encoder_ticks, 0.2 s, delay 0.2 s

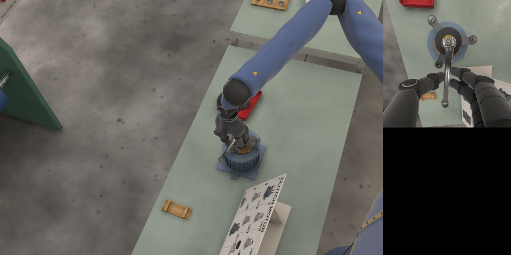R joints 121 20 -114 107 -70 24 -5, 708 -12 245, -1 0 -100, -100 -1 1, 8, tips 0 -16 176, 15 15 178, -15 15 178. Torso joints 625. Base. Camera 239 701 1700, 37 -40 -84, -83 -54 -11
3429,2276,753,3269,1252,2326,1986,8,0,-16,176,15,15,178,-15,15,178,625,0,0,2048

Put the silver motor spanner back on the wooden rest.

3426,2264,761,3267,1252,2327,1998,0,0,-4,172,15,3,173,-15,4,174,625,0,0,2048
